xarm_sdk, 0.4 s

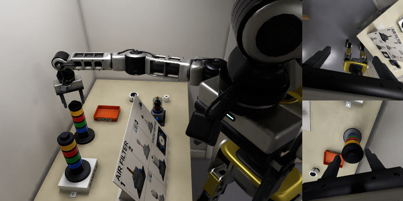R 486 -604 1023, 0 0 -100, 99 -14 0, 65. L 382 132 1372, 0 0 -100, 0 -100 0, 110. Base. Camera 575 255 1655, -38 -68 -62, -86 51 -3
right.set_servo_cartesian([486.1, -603.8, 1023.3, 179.8, 0.2, 82.1])
right.set_gripper_position(498)
left.set_servo_cartesian([381.5, 131.9, 1371.7, 180.0, 0.0, 0.1])
left.set_gripper_position(850)
base.move(0.0, 0.0, 0.0)

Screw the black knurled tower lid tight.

right.set_servo_cartesian([486.7, -603.7, 1023.4, 180.1, -0.2, 134.9])
right.set_gripper_position(189)
base.move(-0.2, 0.0, 0.0)
